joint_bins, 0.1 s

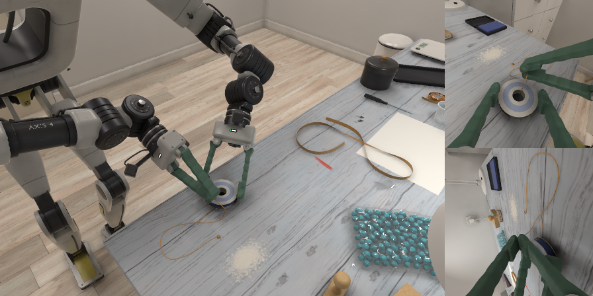R joints 94 -9 -108 82 -3 -81 15, 610 176 59, 87 17 -47, -46 -9 -88, 0. L joints 48 44 -23 101 -53 -7 -139, 594 222 29, 43 -69 -58, -85 -53 0, 75. Torso joints 388. Camera 961 -105 597, -56 50 -67, 67 74 0

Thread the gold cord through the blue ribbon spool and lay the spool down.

128 127 127 127 128 129 128 0 128 128 128 127 128 129 127 135 128
